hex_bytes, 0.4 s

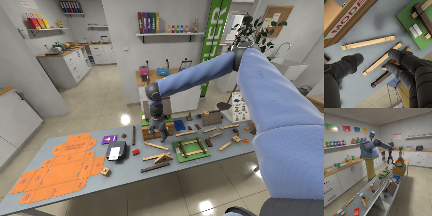R -25 616 476, 4 100 1, 84 -3 -54, 47, tips 0 -41 177, 15 29 178, -15 28 178. Base. Camera 778, 0 61 79, 100 0 0

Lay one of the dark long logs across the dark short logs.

5D83306F07FF801460CA180084F7F48007DD7F38007AA7F3800800800
